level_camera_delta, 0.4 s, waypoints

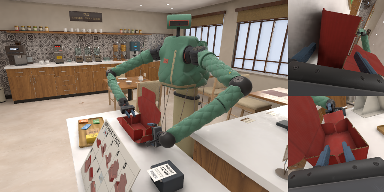R -94 566 1299, 42 24 -88, -90 0 -43, 35. L 44 571 1030, -40 30 86, -13 -95 27, 110. Base. Camera 1499, 0 29 96, 100 0 0

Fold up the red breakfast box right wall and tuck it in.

R502513502503500499502 L481465537500500500500 B500500500
